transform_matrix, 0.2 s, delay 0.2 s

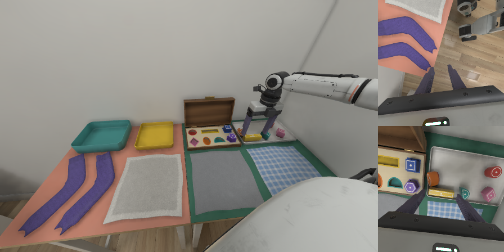R 379 -570 845, 1 0 -100, -42 -91 0, 102. L 400 300 934, 0 0 -100, -100 0 0, 44. Base. Head -31 39. Camera 143 -44 1274, 66 -40 -64, -51 -86 0
right matrix: 0.907 -0.420 0.006 0.379 -0.420 -0.907 0.002 -0.570 0.005 -0.004 -1.000 0.845; gripper: 0.102
left matrix: 0.005 -1.000 -0.002 0.400 -1.000 -0.005 -0.001 0.300 0.001 0.002 -1.000 0.934; gripper: 0.044
base: 0.000 0.000 0.000
head: -0.539 0.689

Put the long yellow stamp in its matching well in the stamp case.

right matrix: 0.907 -0.421 0.004 0.380 -0.421 -0.907 -0.002 -0.571 0.004 0.000 -1.000 0.840
left matrix: 0.005 -1.000 -0.002 0.400 -1.000 -0.005 -0.001 0.300 0.000 0.002 -1.000 0.934
